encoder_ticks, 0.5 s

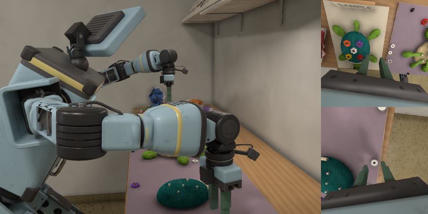R joints 129 66 -102 89 -88 84 5, 536 -454 52, 1 -1 -100, 31 -95 1, 37. L joints 137 62 -87 98 100 -104 -150, 506 373 192, 0 -1 -100, -13 -99 1, 28. Torso joints 322. Base. Camera 353 -1102 440, 7 98 -19, 100 -8 -3
3521,2796,891,3060,1051,3008,2103,37,3608,2756,1053,3168,3182,866,346,28,322,0,0,2048

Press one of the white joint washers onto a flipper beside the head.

3488,2794,885,3060,1038,2973,2107,0,3608,2756,1053,3168,3182,866,346,28,322,0,0,2048
